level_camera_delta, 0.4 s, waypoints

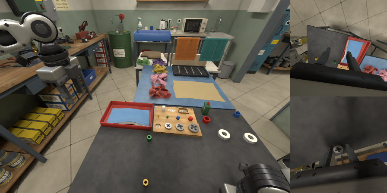R 278 521 36, -4 98 -17, 97 0 -25, 44. L -253 246 311, 1 100 0, 10 0 99, 50. Base. Head 0 39. Camera 544, 0 63 78, 100 0 0

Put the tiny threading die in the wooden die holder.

R500500500500500500460 L500500500 B500500500 E500500
